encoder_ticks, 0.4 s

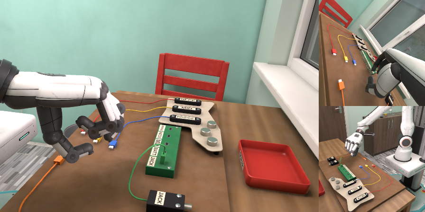R joints 41 -2 132 -87 -69 65, 517 -115 832, 40 9 -91, 67 65 36, 11, tips 24 44 155, 25 90 157, 9 62 105, -14 57 94, -30 55 85. Torso joints 317. Base. Camera 673 -515 1106, -12 91 -40, 99 15 6
2513,2030,3545,1058,1259,2784,11,24,44,155,25,90,157,9,62,105,-14,57,94,-30,55,85,317,0,0,2048

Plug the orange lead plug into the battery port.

2548,2005,3549,978,1265,3010,11,24,43,155,24,89,156,9,62,105,-14,58,93,-30,56,84,317,0,0,2048
